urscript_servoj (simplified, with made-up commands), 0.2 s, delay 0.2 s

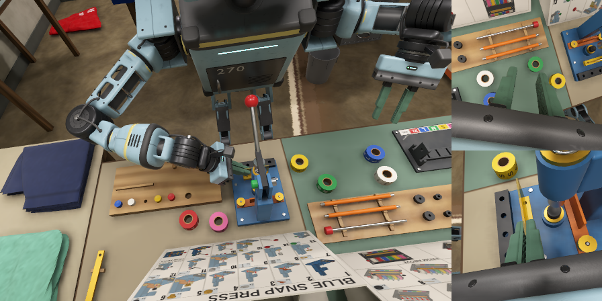R joints 96 47 -79 117 -85 50 -29, 436 -52 79, 0 72 -69, 100 1 0, 2. L joints 114 70 -54 129 -87 89 32, 448 274 282, 46 -24 -85, -46 -89 0, 28. Torso joints 397. Base. Camera 771 -84 734, -54 -2 -84, 10 99 -9
right: servoj([1.6756, 0.8269, -1.3864, 2.0491, -1.4783, 0.8664, -0.5110])
right: rq_move(250)
left: servoj([1.9943, 1.2177, -0.9475, 2.2480, -1.5169, 1.5557, 0.5558])
left: rq_move(190)
set_torso([0.397])
set_base([0.000, 0.000, 0.0000])

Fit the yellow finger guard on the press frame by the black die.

right: servoj([1.6599, 0.8249, -1.3922, 2.0429, -1.4892, 0.8547, -0.5204])
right: rq_move(254)
